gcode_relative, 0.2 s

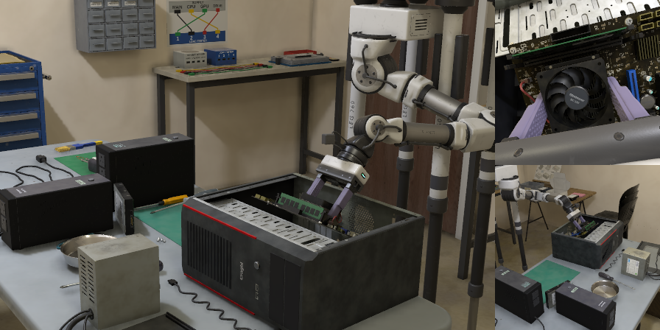R 670 210 178, 70 -4 -72, -4 -100 1, 73. Base. Camera 1837 1256 731, -64 -71 -28, -75 67 1

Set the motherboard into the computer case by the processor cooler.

G91 G1 X-2.1 Y0.2 Z-18.8 A0.3 B1.5 C0.1 S63.4
